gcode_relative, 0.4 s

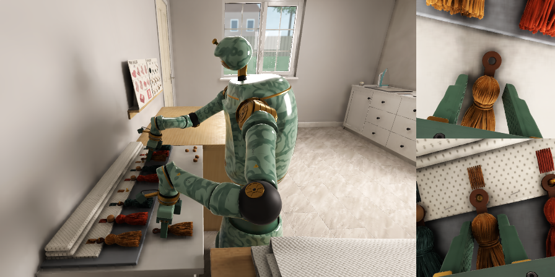R 557 -140 827, 33 -1 -94, -2 -100 0, 29. L 401 345 803, 16 -1 -99, -3 -100 0, 43. Base. Camera 272 896 1350, -3 -93 -37, -100 4 -1

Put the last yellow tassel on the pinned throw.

T1 G91 G1 X0.0 Y-0.1 Z-15.9 A0.0 B0.0 C0.0 S0.0
T2 G91 G1 X0.2 Y0.3 Z-5.4 A0.0 B0.0 C0.0 S3.4
